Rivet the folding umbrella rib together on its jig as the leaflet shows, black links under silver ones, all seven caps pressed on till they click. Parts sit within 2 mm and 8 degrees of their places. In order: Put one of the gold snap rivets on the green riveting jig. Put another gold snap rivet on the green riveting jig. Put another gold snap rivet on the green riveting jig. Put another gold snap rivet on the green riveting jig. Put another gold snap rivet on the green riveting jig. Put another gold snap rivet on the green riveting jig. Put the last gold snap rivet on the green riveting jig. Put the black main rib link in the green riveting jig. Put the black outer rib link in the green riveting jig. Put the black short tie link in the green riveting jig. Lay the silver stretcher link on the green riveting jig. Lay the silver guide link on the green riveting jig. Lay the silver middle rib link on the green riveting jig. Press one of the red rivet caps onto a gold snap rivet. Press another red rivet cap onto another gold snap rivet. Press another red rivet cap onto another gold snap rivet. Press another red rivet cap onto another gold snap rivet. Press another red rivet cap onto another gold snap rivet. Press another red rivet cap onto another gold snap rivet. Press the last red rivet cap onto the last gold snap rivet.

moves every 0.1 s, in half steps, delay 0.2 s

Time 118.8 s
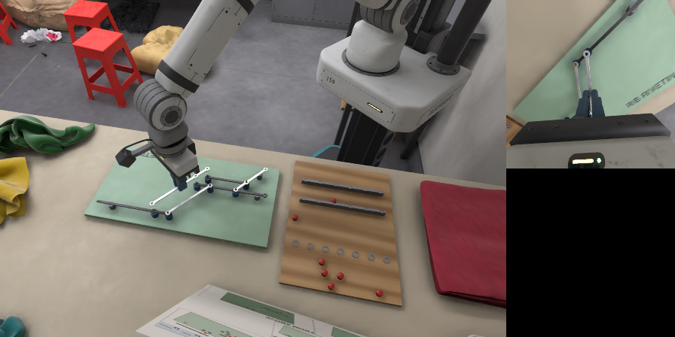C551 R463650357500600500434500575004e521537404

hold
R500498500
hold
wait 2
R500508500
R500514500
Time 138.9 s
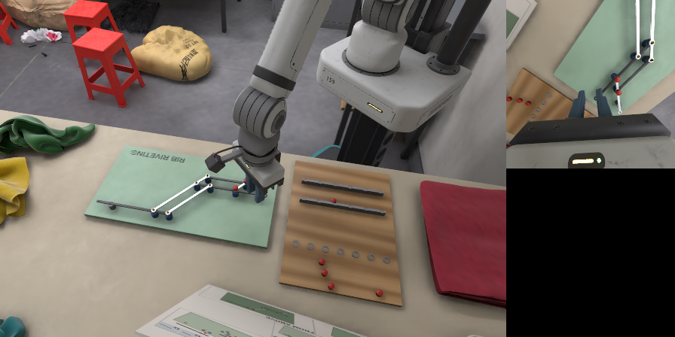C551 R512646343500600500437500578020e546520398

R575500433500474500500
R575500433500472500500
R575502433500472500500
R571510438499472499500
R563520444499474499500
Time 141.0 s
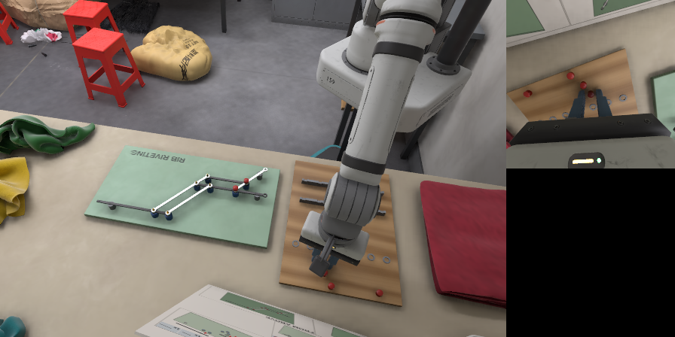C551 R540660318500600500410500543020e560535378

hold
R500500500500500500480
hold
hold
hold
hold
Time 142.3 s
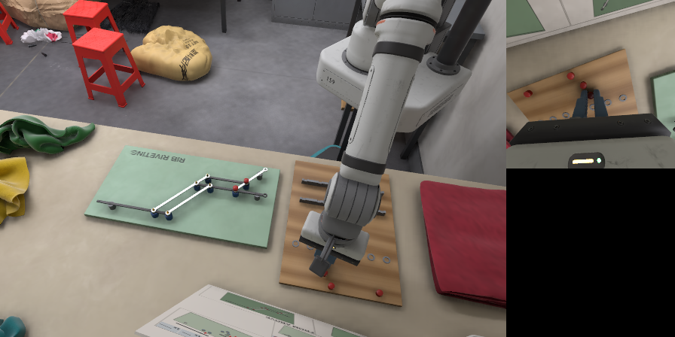C551 R540657318500600500410500543011e561533379

R461448530
R438466549
R424484561
R423494562
R423500562
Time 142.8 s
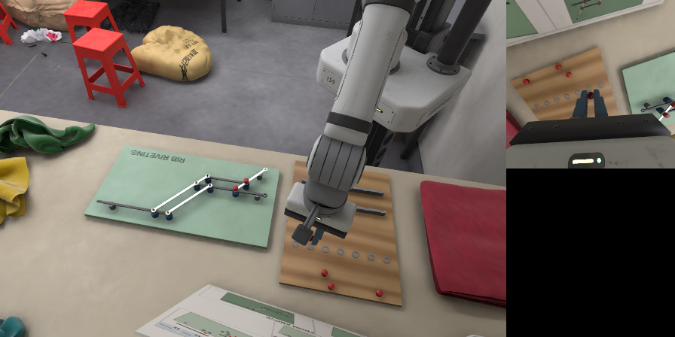C551 R528646327501600500410501543011e556524389

R422500561
R420500562
R422500564
R423500562
R423500562
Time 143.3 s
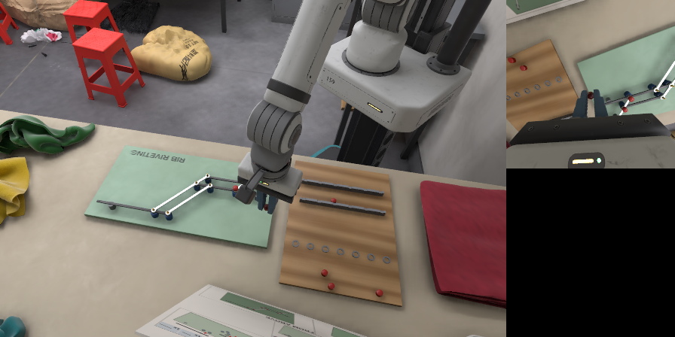C551 R505646346501600500410501543011e545522398

R423500562
R423500562
R426500559
R431502556
R445508545
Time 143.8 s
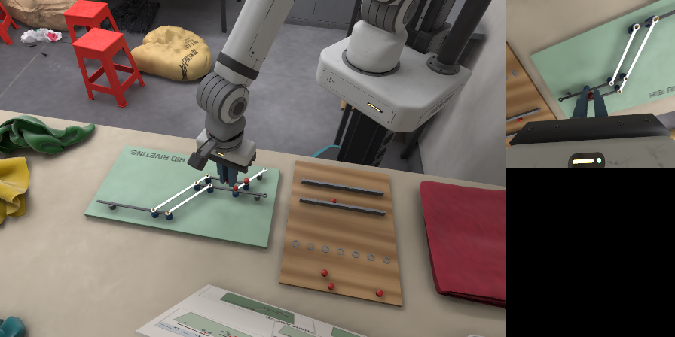C551 R487646361501600500410501543011e534522407

R459514533
R478514518
R490510507
hold
hold
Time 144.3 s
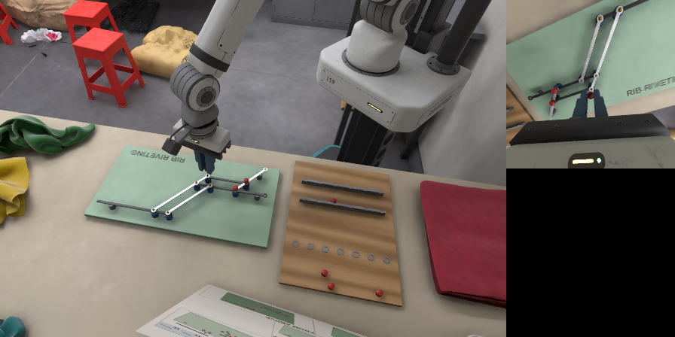C551 R477649369501600500410501543011e528525410

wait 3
R501514501
R501524501
R500526500
R499520499
R500516500
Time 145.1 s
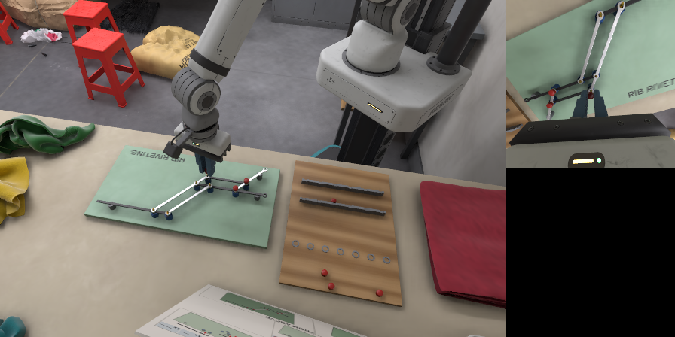C551 R477653369501600500410501543011e527527409

R500514500
R501516501
R501520501
hold
hold
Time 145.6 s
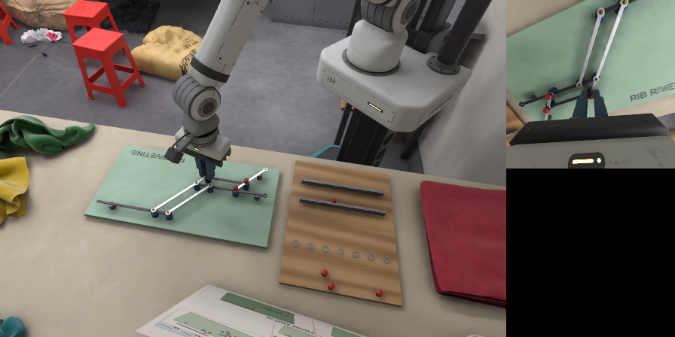C551 R477655369500600500410500543011e526528408

hold
R503508500
R503500500501500499510
R501500501501500499509
hold
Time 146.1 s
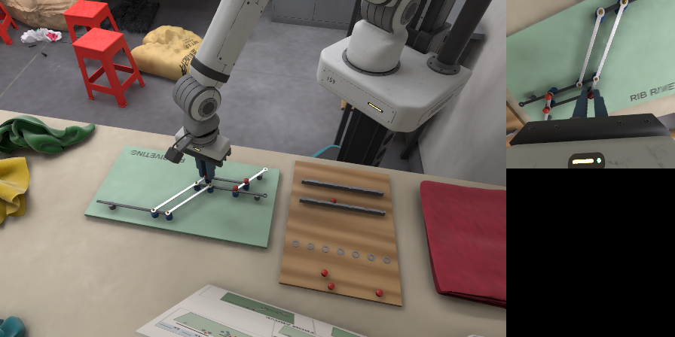C551 R477655369500600500410500543013e526528408

R500498500
hold
hold
hold
R500484500
R503468497
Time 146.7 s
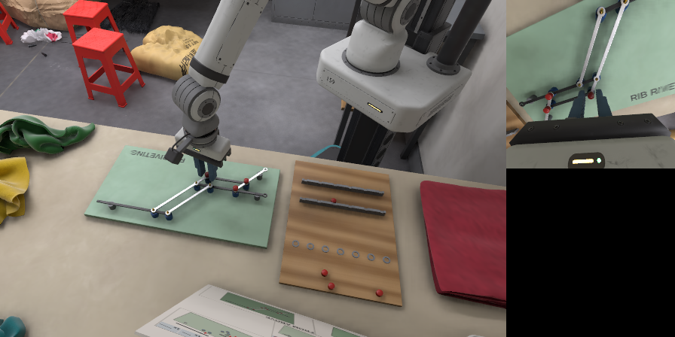C551 R477655369501600500410501543020e526528408

R519460485
R538462467
R558474450
R571490438
R577498432
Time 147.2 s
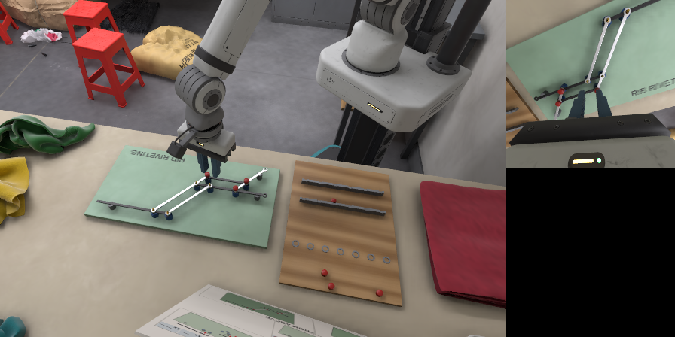C551 R485646362501600500410500543020e533523407

R578500431
R578500431
R578500431
R578500431
R577500432497500500500
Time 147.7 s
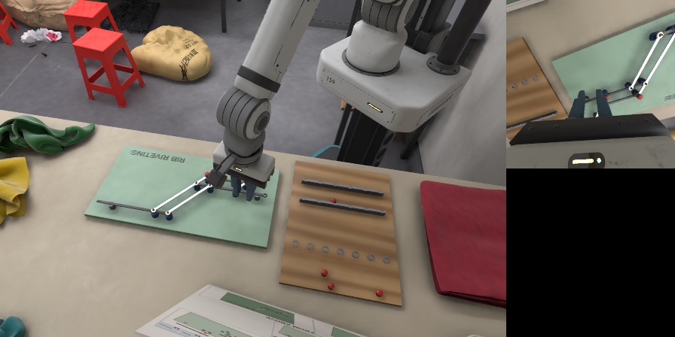C551 R503646345500600501410500543020e544523397

R577498432
R580498432
R580500432
R577502432
R570510437500500500500
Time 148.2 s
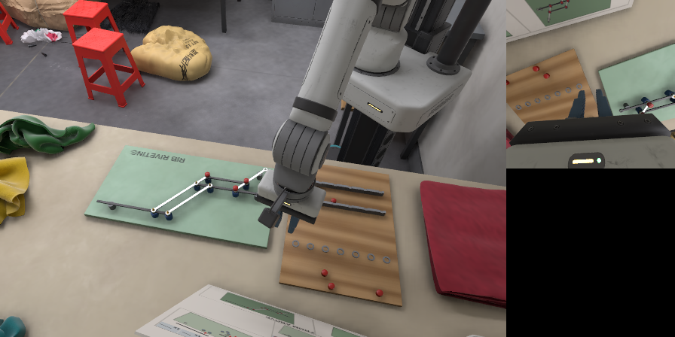C551 R525646326500600500410500543020e555525388

R563520447
R544532462
R525538479
R510530493
R503516497
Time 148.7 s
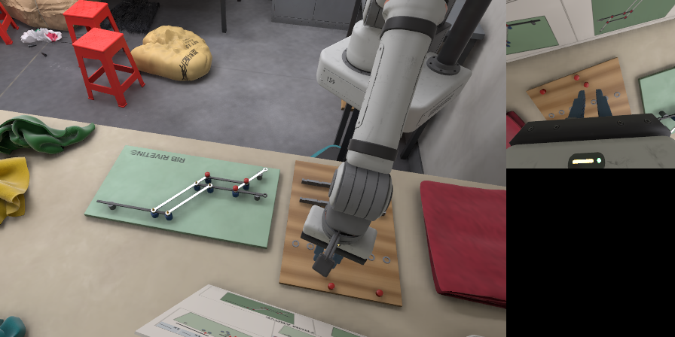C551 R540651312500600500410500543020e562533379

R500506500
hold
hold
hold
hold
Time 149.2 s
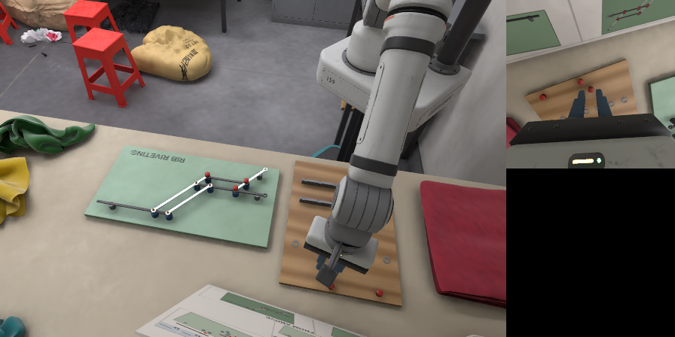C551 R541655312500600500410500543020e562534378

R500514500
R500528500
R500530500
R500520500
R500510500
R500504500
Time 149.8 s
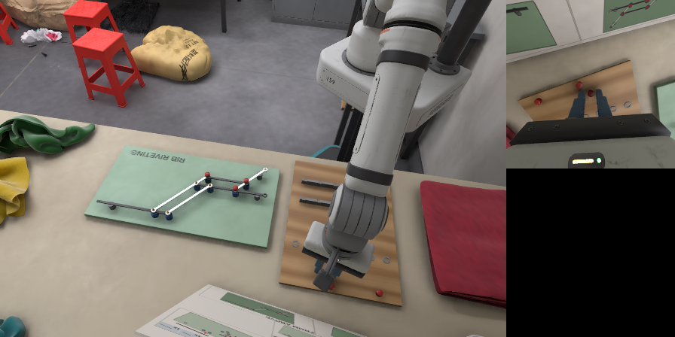C551 R541660312500600500410500543020e561538376

R500502500
R500500500501500499480
R500500500
hold
hold
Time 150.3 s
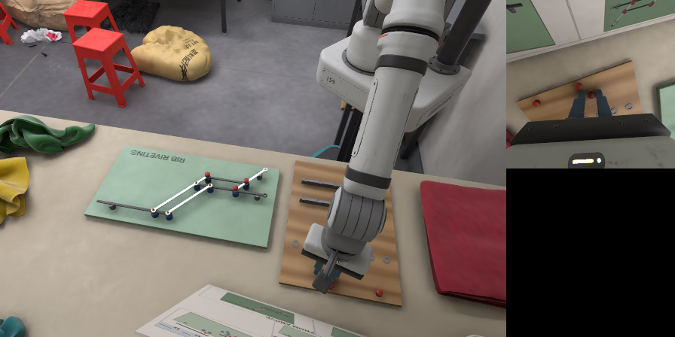C551 R541661311501600501410500543012e561538375

hold
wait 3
R500484500
R499466501
R495444506
R486436512
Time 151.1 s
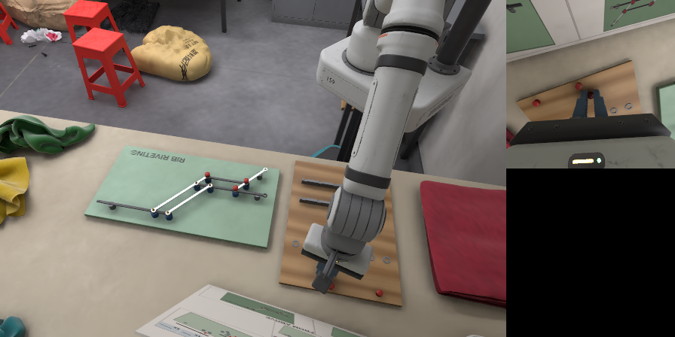C551 R541657312501600501410500543011e561536377

R463446528
R440466548500500500500
R427484558
R424496561
R424500561
